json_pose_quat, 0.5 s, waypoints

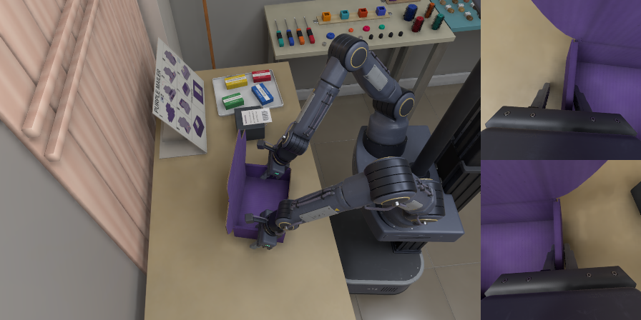R 523 6 824, 45 -2 -89, -9 -100 -2, 13. L 554 259 822, 45 -4 -89, -9 -100 0, 44. Base. Camera 525 707 1928, 7 -57 -82, -100 -4 -5
{"right": {"position": [0.523, 0.006, 0.824], "rotation": [0.001, 0.971, -0.044, 0.233], "gripper": 0.013}, "left": {"position": [0.554, 0.259, 0.822], "rotation": [0.009, 0.972, -0.045, 0.232], "gripper": 0.044}, "base": [0.000, 0.000, 0.000]}

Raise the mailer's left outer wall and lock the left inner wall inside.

{"right": {"position": [0.523, 0.000, 0.813], "rotation": [0.015, 0.967, -0.058, 0.246], "gripper": 0.020}, "left": {"position": [0.565, 0.276, 0.831], "rotation": [0.012, 0.969, -0.058, 0.240]}, "base": [0.000, 0.000, -0.001]}
